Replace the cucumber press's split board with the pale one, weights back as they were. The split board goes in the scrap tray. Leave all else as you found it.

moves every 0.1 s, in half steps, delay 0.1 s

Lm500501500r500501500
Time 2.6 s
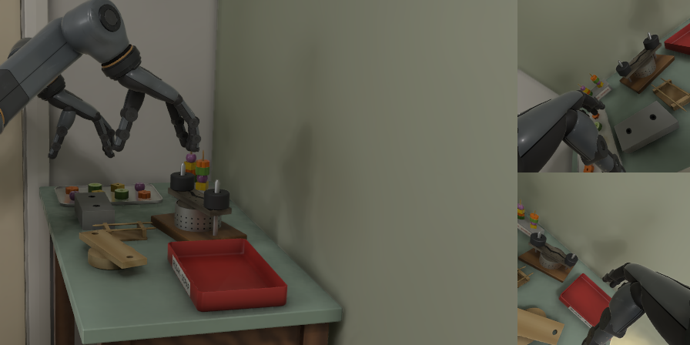C515 R460580602501600500592499539096t517487622i529606624m506607625r482607621e388573528 L411608694500600500408500460096t517513622i529394623m506393625r482393621e331626687

R502502507t500506502i499494501m500494500r501494500 L507498498500502500500t500495502i499506501m500506500r501506500e508498510
R510506517t500511502i499489501m500488500r501488500 L520494495500506500500t500489502i499511501m500512500r501512500e517494528
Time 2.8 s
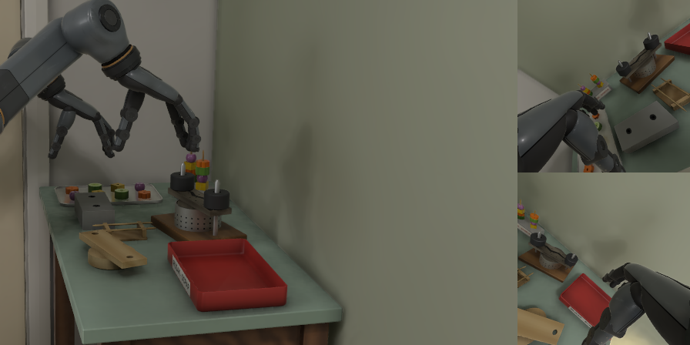C515 R460580603501600500592499539096t517488622i529604624m506606625r482605621e388573528 L411608694500600500408500461096t517512622i529396624m506395625r482395621e332626688

R518514534t500512501i499489501m500488500r501488500 L538488492500510500500i499511501m500512500r501512500e532486542
R526520549t500512500i499488500m500488500r501489500 L555484488500514500500t500489500i499512500m500512500r501512500e546478552
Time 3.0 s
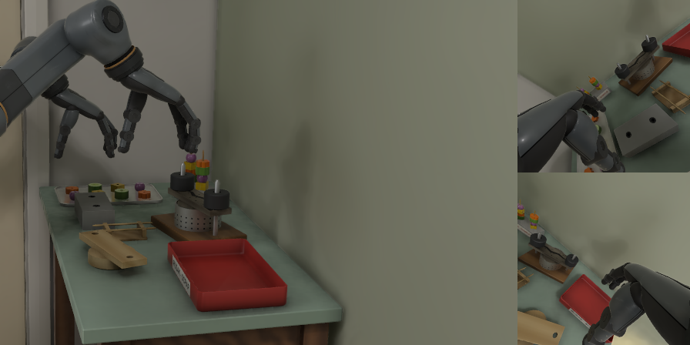C515 R461581606501600499592500539082t517497624i528595625m506596625r483596621e391572529 L415607693499600500407500464083t517503624i528405625m506404625r483404621e335625692

R533526561t500510500i500495500m500490500r501490500 L566480485500518500500t500490500i500505500m500510500r500505500e553468556
R536528566t500504500i500496500m500495500r500495500 L573478485498520499500t500492500i500504500m500505500r500505500e555462557
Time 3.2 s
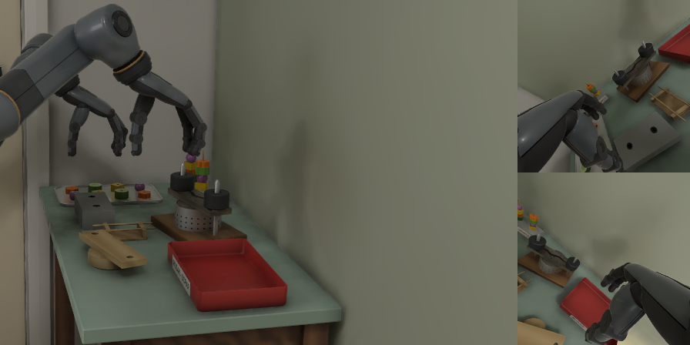C515 R465584612500600499592500539070t517504624i527590625m506590625r484590621e396571533 L422605691499600501404499471071t517497624i527410625m506410625r484410621e341621698

R535528570t500502500m500499500r500496500 L578478482499522498500i500504500m500504500r500504500e555456557
R535528570t500506500i500496500m500499500 L578480482499522498500i500502500m500501500e554452554
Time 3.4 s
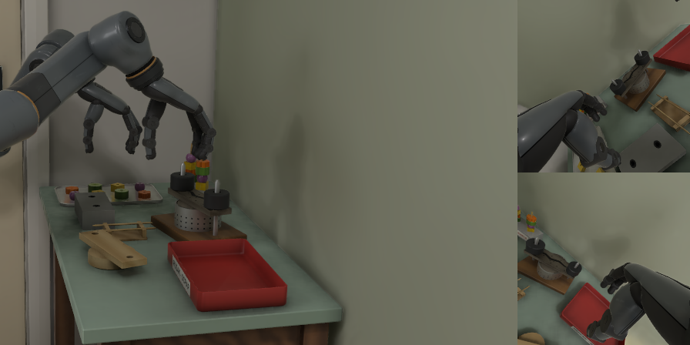C515 R469587620500600499592500539067t517505624i527589625m506588625r484588621e401572538 L431602690499600501402499478065t517494624i527412625m506413625r484412621e347616705

R535526570t500502500i500498500m500498500 L578484480499522498500t500492500i500505500m500503500e548446551
R535528570t500504500i500498500 L578490480501522498500t499500500i500501500m500501500r500501500e546442546
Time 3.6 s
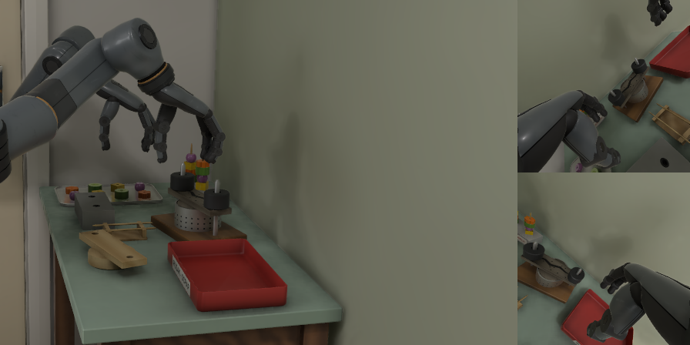C515 R473590627500600499592500539062t517509624i527587625m506587625r484586621e407575545 L439601688499600500401499487062t517492624i527414625m506414625r484413621e353610710

R535528570t500511500i500494500m500495500 L580494480499522498500t500493500i500505500m500503500e543440541
R535528570t500499500i500499500m500499500 L580500480498522499500t500503500i500499500m500499500e542442530
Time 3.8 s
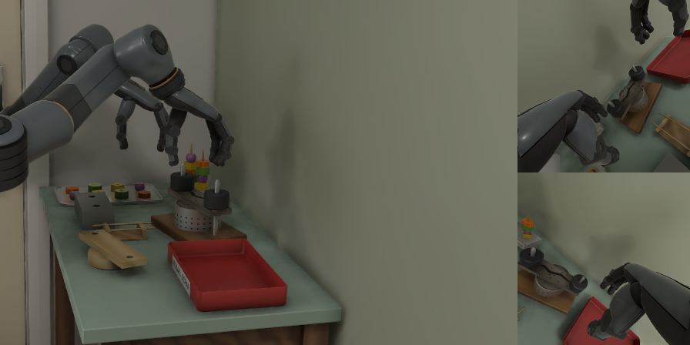C515 R477594635500600499592500539058t517511624i527585625m506586625r484586621e411577552 L448600686499600501400499495059t517490624i527415625m506415625r484414621e358604715

R534526565502500501500 L576502481499520498500m500499500e539450511
R531524560 L571502482499520498500e533450507
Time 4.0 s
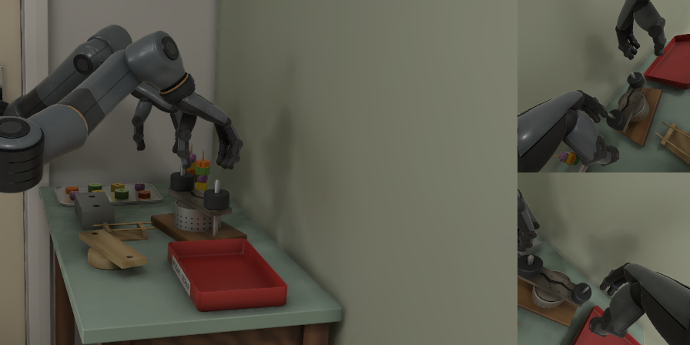C515 R481597643500600500592501539058t517511624i527585625m506585625r484586621e414578559 L456600684499600501400499502060t517491624i527415625m506414625r484414621e362598716

R524518548m500501500 L556502484499516498500e528456505
R497498497500500500500 L498498499500500500500
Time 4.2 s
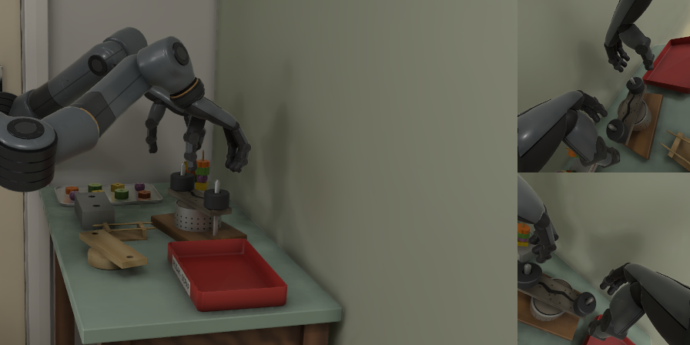C515 R484599648499600500592501539061t517508624i527586625m506586625r484586621e416579565 L459600683499600500400499505062t517492624i527414625m506414625r484414621e364596716

hold
hold
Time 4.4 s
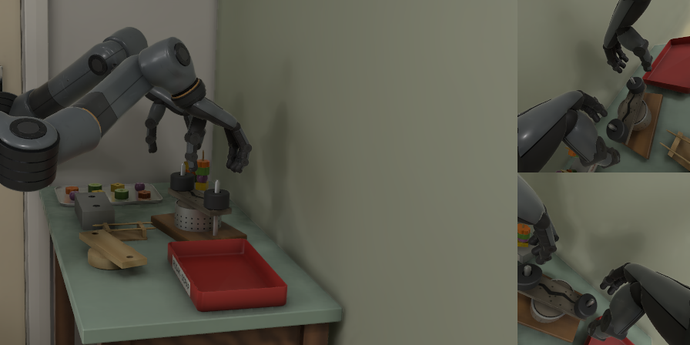C515 R482598645499600500592501539061t517508624i527586625m506586625r484586621e415579562 L459601683498600500400498505062t517492624i527414625m506414625r484414621e364595716

hold
hold
hold
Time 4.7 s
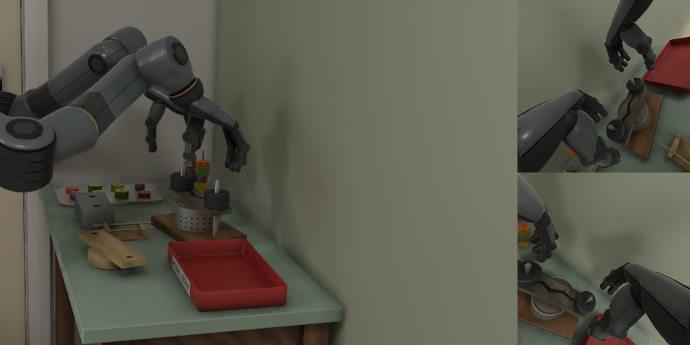C515 R482598645499600500592501539061t517508624i527586625m506586625r484586621e415579562 L459600683499600500400499505062t517492624i527414625m506414625r484414621e364595716

B498500493
B494500477
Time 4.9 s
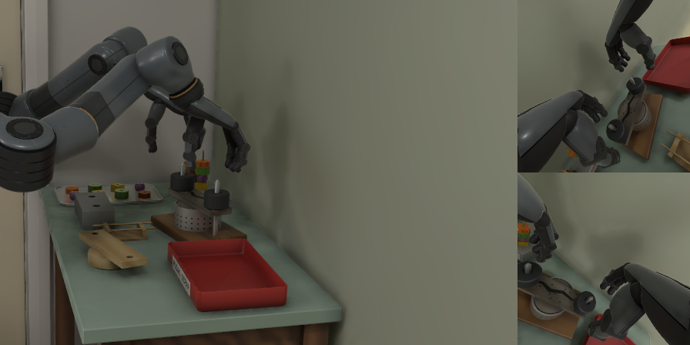C515 R482598645499600500592501539061t517508624i527586625m506586625r484586621e415579561 L459601682499600500400499506062t517492624i527414625m506414625r484414621e364595716

R499498498 L499498496 B490500458
R498496491 B487501444
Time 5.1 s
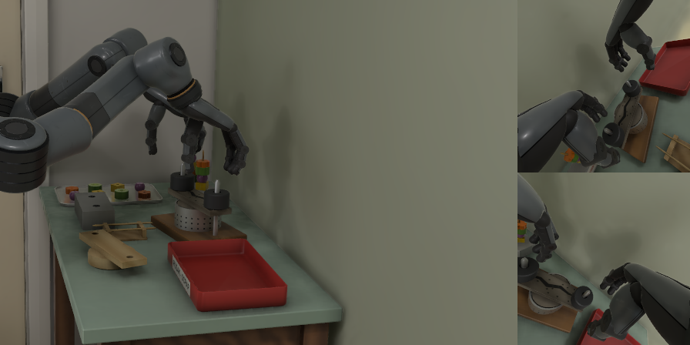C515 R481598635499600499594501534061t517508624i527586625m506586625r484586621e409579555 L460601674499600499401499511062t517492624i527414625m506414625r484414621e367596712

B487501441
B488501450
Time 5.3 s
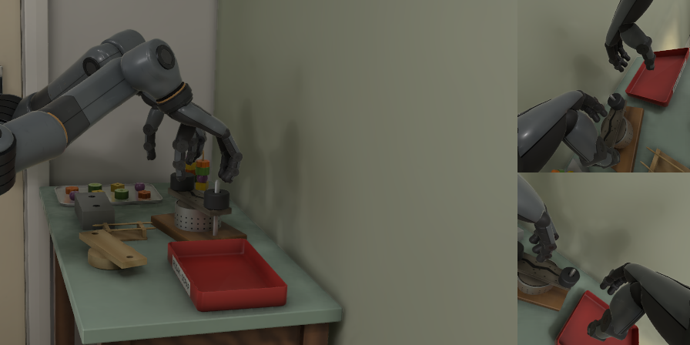C515 R477597616499600500597501525061t517508624i527586625m506586625r484586621e399579545 L460600657499600500402499521062t517492624i527414625m506414625r484414621e371595705

B492500467
B497500488
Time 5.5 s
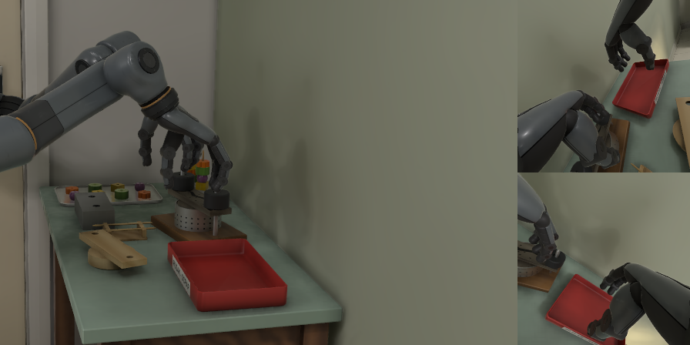C515 R474597606499600500598501519061t517508624i527586625m506586625r484586621e391579539 L460600647499600501404499526062t517492624i527414625m506414625r484414621e374595700

R502502509 L502502509
hold
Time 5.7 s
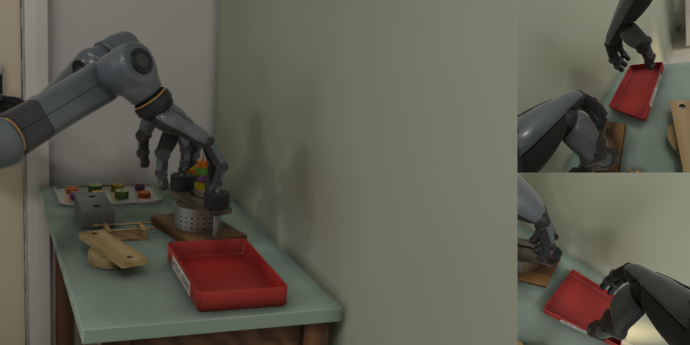C515 R474598606499600500598501519061t517508624i527586625m506586625r484586621e391579539 L460600647499600500404499527062t517492624i527414625m506414625r484414621e374595700

R502500501
hold
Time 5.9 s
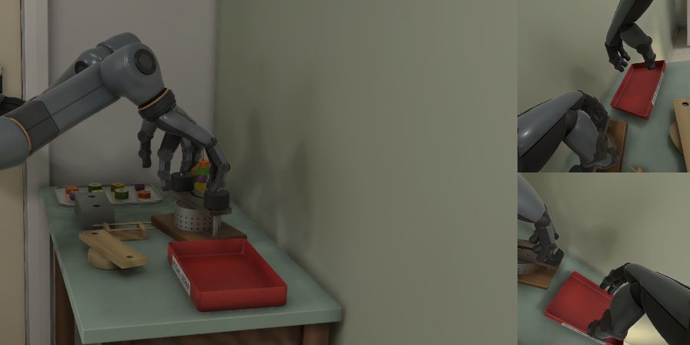C515 R475598607499600500598501519061t517508624i527586625m506586625r484586621e392579539 L460601649499600500403499526062t517492624i527414625m506414625r484414621e374596701

hold
hold
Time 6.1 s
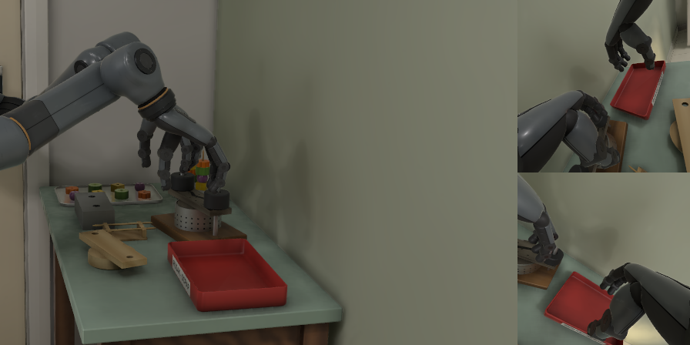C515 R475597607499600500598501519061t517508624i527586625m506586625r484586621e392579539 L460600648499600500403499526062t517492624i527414625m506414625r484414621e374596701

hold
hold
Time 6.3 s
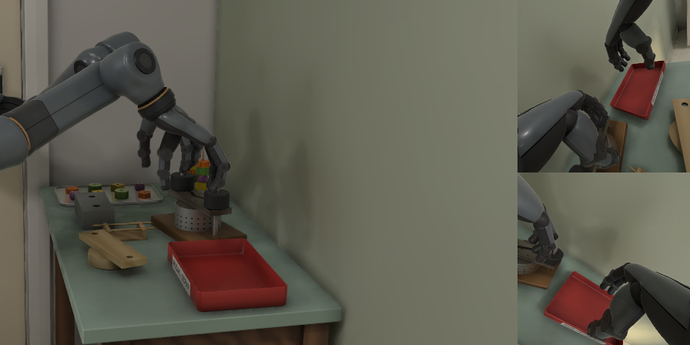C515 R475598607499600500598501519061t517508624i527586625m506586625r484586621e392579539 L460601648499600500404499526062t517492624i527414625m506414625r484414621e374596701

Le496512478
Le491524458
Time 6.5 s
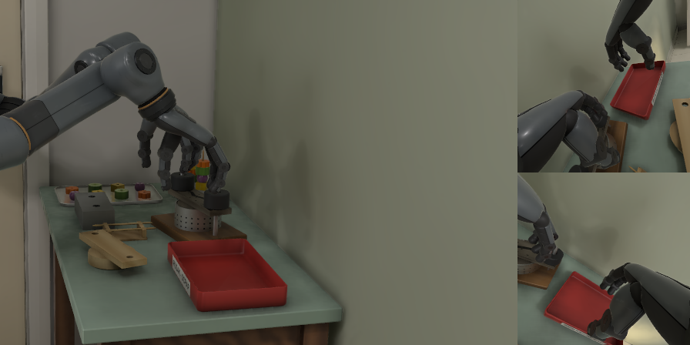C515 R475598607499600500598501519061t517508624i527586625m506586625r484586621e392579539 L460600648499600500404499526062t517492624i527414625m506414625r484414621e373597699

Le489526449
Le489522449
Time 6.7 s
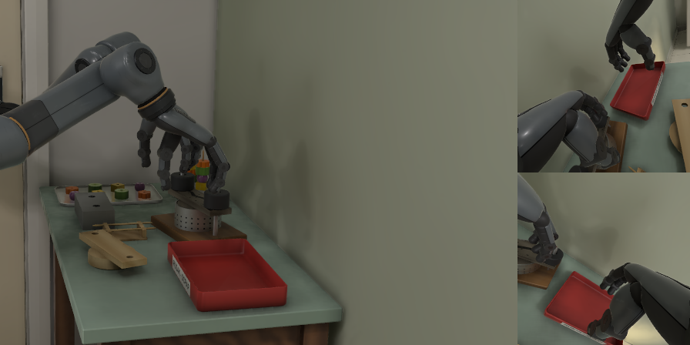C515 R475598607499600500598501519061t517508624i527586625m506586625r484586621e392579539 L460600648499600500404499526062t517492624i527414625m506414625r484414621e372599693

hold
hold
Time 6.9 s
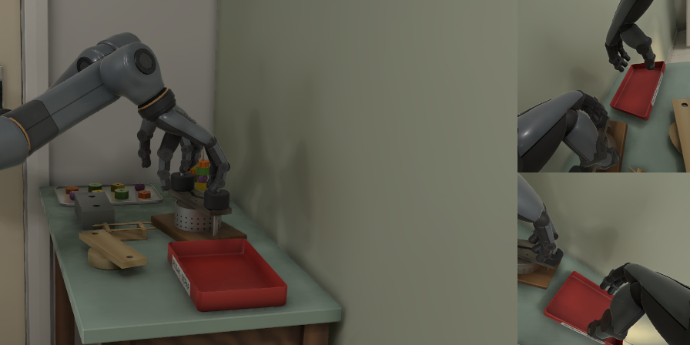C515 R475598607499600500598501519061t517508624i527586625m506586625r484586621e392579539 L460601648499600500404499526062t517492624i527414625m506414625r484414621e371601690

R499500502
L499498502
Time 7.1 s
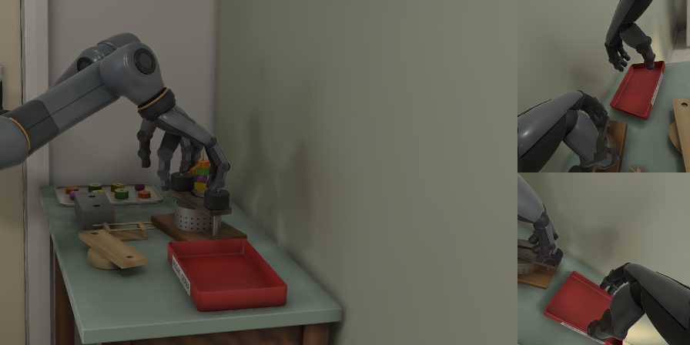C515 R475598607499600500598501519061t517508624i527586625m506586625r484586621e392579539 L460601648499600500404499526062t517492624i527414625m506414625r484414621e371601690

hold
R499498502 L499500502
R502498509500496500500 L500500506500498500500
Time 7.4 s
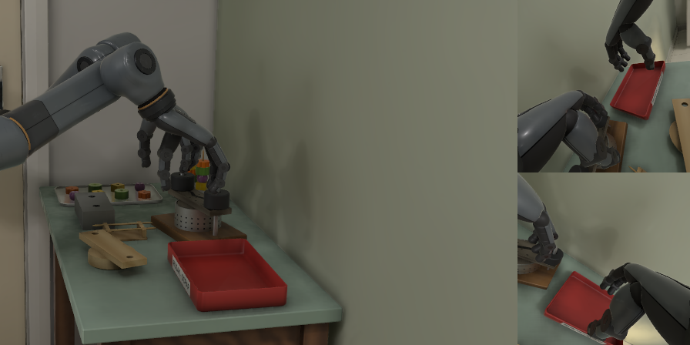C515 R475598607499600500598501519061t517508624i527586625m506586625r484586621e392579539 L460600648499600500404499526062t517492624i527414625m506414625r484414621e371601690

R504500518500492500500 L503500513500494500500
R508502531500488500500 L504500522500492500500e502496523
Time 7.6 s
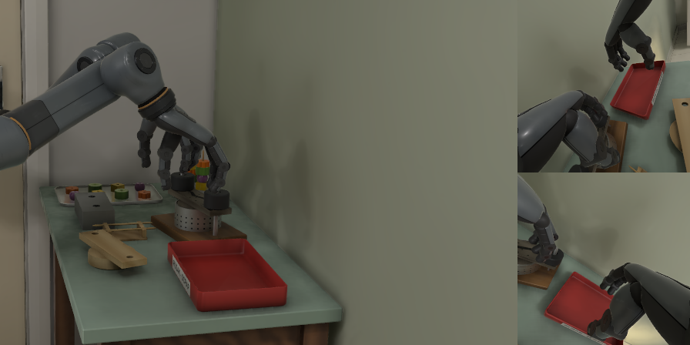C515 R475597608499600500598501521061t517508624i527586625m506586625r484586621e392579540 L460600649499600500403499525062t517492624i527414625m506414625r484414621e371601690

R511502544500484500500 L506500531500488500500e502492540
R513502558500480500500 L507498541500484500500e502490546
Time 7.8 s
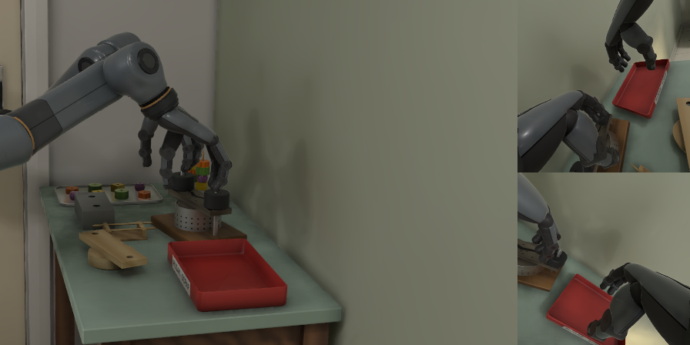C515 R476598612499600500597501526061t517508624i527586625m506586625r484586621e394579543 L461601652499600500402499522062t517492624i527414625m506414625r484414621e372600694

R514502564501476498500 L508500548500482500500e500490546
R514502564501474498500 L509500552500482500500e498488545
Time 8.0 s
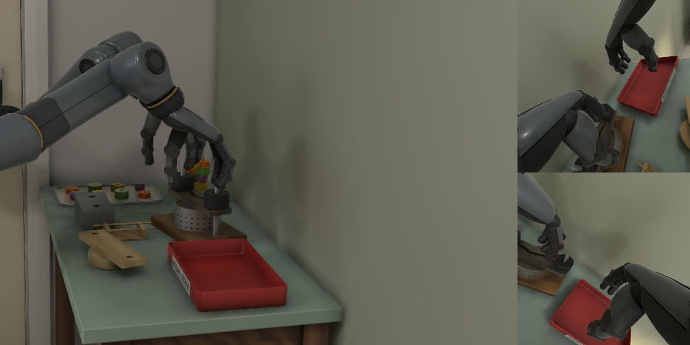C515 R477598618499600500594501534061t517508624i527586625m506586625r484586621e397579548 L461600657499600500401499515062t517492624i527414625m506414625r484414621e372599699

R516502564500476500500 L511500553500480500500e496490536
R516504564500476500500 L511500553499480498500
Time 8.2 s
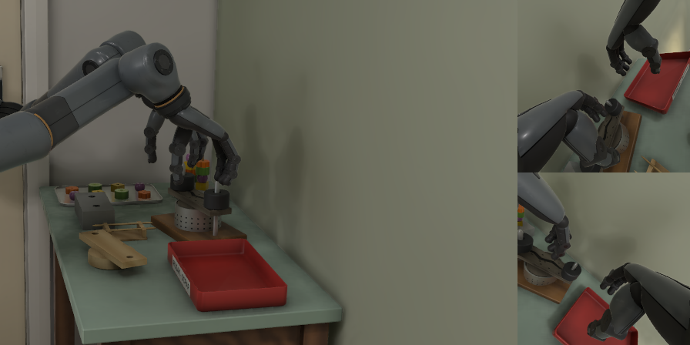C515 R479598625499600500590501543061t517508624i527586625m506586625r484586621e400578553 L462600662499600500400499508062t517492624i527414625m506414625r484414621e372597704

R516502564502476499500 L510500555501480498500
R514502562501476498500 L509500552500480500500
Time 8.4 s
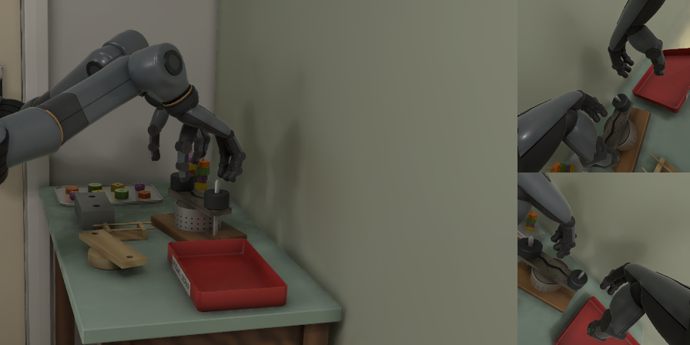C515 R481599633499600499586501551061t517508624i527586625m506586625r484586621e402577558 L464601668500600500400500501062t517492624i527414625m506414625r484414621e371598706

R514502562501476498500 L510500548500482500500
R513502558501478498500 L509500542500484500500
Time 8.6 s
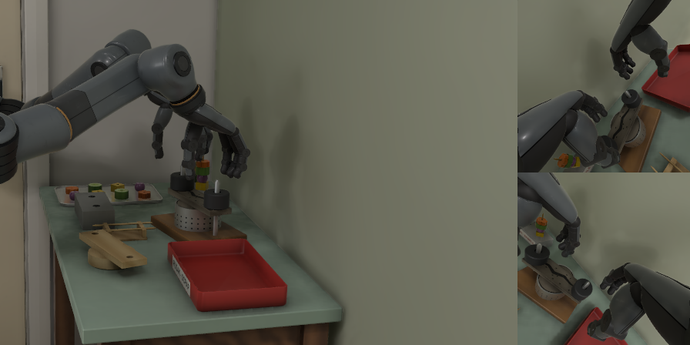C515 R483599639500600499581501559061t517508624i527586625m506586625r484586621e404576564 L465601674500600500400500493062t517492624i527414625m506414625r484414621e371598707

R513502551502480501500 L506498537500486500500
R510500540500484500500 L503498528500490500500
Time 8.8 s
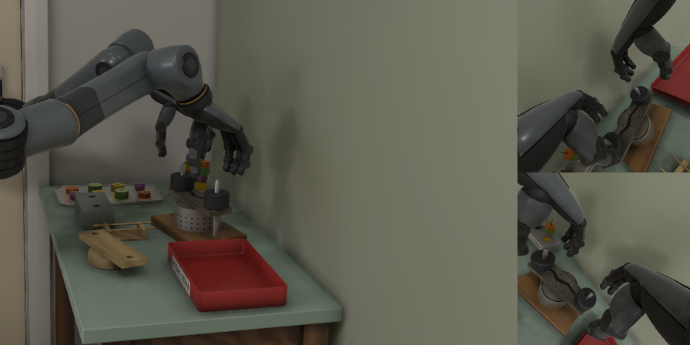C515 R484600646500600500576501565061t517508624i527586625m506586625r484586621e405574569 L466601678500600499401500487062t517492624i527414625m506414625r484414621e370597708

R505500526501490498500 L501500519500492500500
R503498513 L501500511
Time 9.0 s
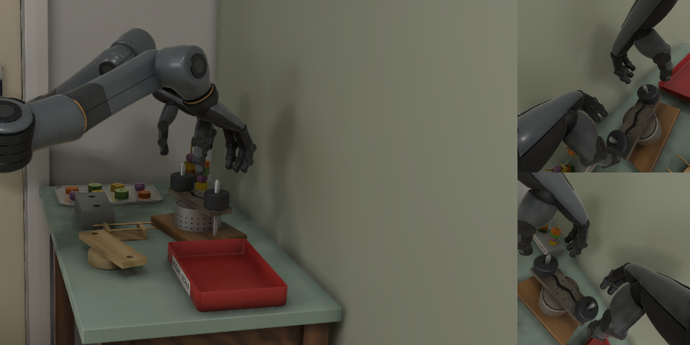C515 R485600650500600499572501569061t517508624i527586625m506586625r484586621e406573573 L466601681500600499401500484062t517492624i527414625m506414625r484414621e370597708

R501500502
hold
